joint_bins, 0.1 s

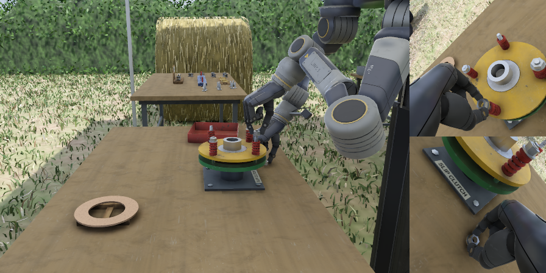R joints 78 51 -142 121 -4 -57 62, 318 -116 15, 0 0 -100, 94 35 0, 4, tips 16 34 123, 17 61 126, 7 45 62, -10 43 56, -22 42 51. L joints 37 52 -90 127 22 -98 65, 384 61 171, 0 -1 -100, -99 15 -1, 4, tips 15 -33 125, 16 -60 126, 7 -45 64, -10 -43 57, -22 -41 52. Torso joints 642. Base. Camera 551 992 424, -2 -96 -28, -100 3 -1

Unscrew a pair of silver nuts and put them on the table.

128 128 128 129 128 127 128 0 128 128 128 128 128 128 128 128 128 128 128 128 128 128 128 150 131 122 138 135 136 118 0 128 128 128 128 128 128 128 128 128 128 128 128 128 128 128 127 128 128 128
